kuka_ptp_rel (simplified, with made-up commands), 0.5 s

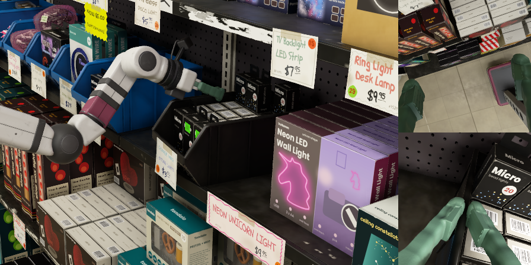R joints 55 19 80 1 -72 -168, 707 -300 143, 89 -14 -44, -11 -99 10, 4. L joints 46 117 119 -57 93 35, 288 285 258, 43 -4 -90, -7 -100 1, 100. Torso joints 916. Camera -184 -1490 612, 54 76 -36, 82 -57 2

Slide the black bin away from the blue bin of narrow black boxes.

R: PTP_REL {A1 -0.13, A2 0.73, A3 -0.05, A4 0.82, A5 0.20, A6 -0.19}
R: GRIP(0.0)
L: PTP_REL {A1 0.33, A2 -0.28, A3 0.05, A4 -0.12, A5 0.36, A6 0.26}
